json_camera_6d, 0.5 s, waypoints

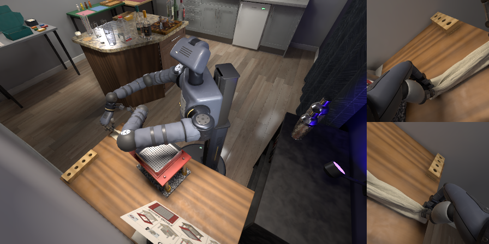R -490 52 1150, 7 69 72, -52 64 -56, 0, tips 15 37 126, 22 50 125, 4 49 126, -12 47 121, -27 49 110. L -318 119 1088, -2 65 76, 55 -63 55, 0, tips 15 -36 125, 20 -50 125, 4 -49 125, -13 -47 122, -28 -90 109. Base. Camera 950, -2 -66 -75
{"right": {"position": [-0.490, 0.052, 1.150], "rotation": [0.852, 0.334, -0.403, -0.519, 0.644, -0.563], "gripper": 0.000, "thumb": [0.015, 0.037, 0.126], "index": [0.022, 0.050, 0.125], "middle": [0.004, 0.049, 0.126], "ring": [-0.012, 0.047, 0.121], "little": [-0.027, 0.049, 0.110]}, "left": {"position": [-0.318, 0.119, 1.088], "rotation": [-0.838, -0.426, 0.341, 0.545, -0.633, 0.550], "gripper": 0.000, "thumb": [0.015, -0.036, 0.125], "index": [0.020, -0.050, 0.125], "middle": [0.004, -0.049, 0.125], "ring": [-0.013, -0.047, 0.122], "little": [-0.028, -0.090, 0.109]}, "base": [0.000, 0.000, 0.000]}

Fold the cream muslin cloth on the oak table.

{"right": {"position": [-0.521, 0.044, 1.065], "rotation": [0.852, 0.339, -0.398, -0.519, 0.644, -0.563], "gripper": 0.000, "thumb": [0.017, 0.056, 0.120], "index": [0.021, 0.041, 0.122], "middle": [0.005, 0.045, 0.123], "ring": [-0.012, 0.047, 0.122], "little": [-0.027, 0.049, 0.110]}, "left": {"position": [-0.349, 0.112, 1.003], "rotation": [-0.838, -0.426, 0.342, 0.546, -0.632, 0.550], "gripper": 0.000, "thumb": [0.016, -0.050, 0.120], "index": [0.020, -0.042, 0.122], "middle": [0.004, -0.047, 0.123], "ring": [-0.013, -0.047, 0.122], "little": [-0.028, -0.090, 0.109]}, "base": [0.000, 0.000, 0.000]}
